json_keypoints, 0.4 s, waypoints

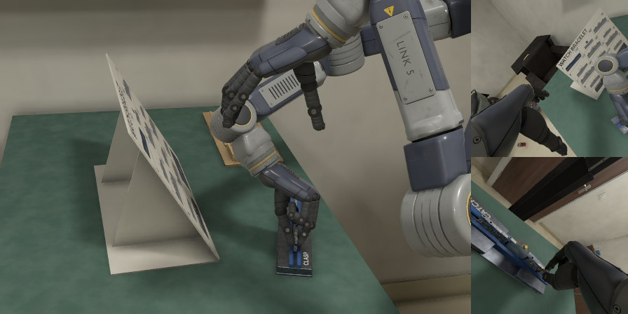R 400 161 50, -7 35 -94, -100 -5 6, 0, tips 15 39 125, 16 55 126, 6 44 66, -10 42 59, -22 41 54. L 437 322 341, 0 0 -100, -100 0 0, 96, tips 15 12 123, 21 -106 124, 4 -106 125, -13 -107 122, -28 -104 102. Base. Camera 370 1132 676, 13 -89 -44, -99 -16 3
{"right": {"points": [408.6, 120.0, 162.2, 409.7, 161.9, 49.3, 389.8, 161.0, 50.5], "thumb": [15.1, 39.4, 124.6], "index": [16.1, 55.1, 125.6], "middle": [6.3, 43.8, 66.2], "ring": [-9.9, 41.8, 59.4], "little": [-21.7, 41.0, 53.7]}, "left": {"points": [437.1, 322.2, 461.2, 379.3, 321.9, 341.1, 495.3, 321.9, 341.3], "thumb": [15.0, 12.0, 123.1], "index": [21.1, -105.7, 124.2], "middle": [4.0, -106.2, 125.3], "ring": [-12.5, -106.9, 121.5], "little": [-28.1, -104.4, 102.2]}, "base": [0.0, 0.0, 0.000]}

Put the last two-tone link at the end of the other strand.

{"right": {"points": [410.8, 118.1, 151.4, 410.2, 159.3, 38.3, 390.3, 158.4, 39.8], "thumb": [15.5, 45.3, 123.0], "index": [17.0, 49.3, 123.9], "middle": [6.2, 43.7, 66.6], "ring": [-10.0, 41.2, 60.0], "little": [-21.0, 40.2, 54.2]}, "left": {"points": [437.0, 321.7, 461.3, 379.3, 321.6, 341.2, 495.3, 321.5, 341.4]}, "base": [0.1, 0.0, 0.000]}
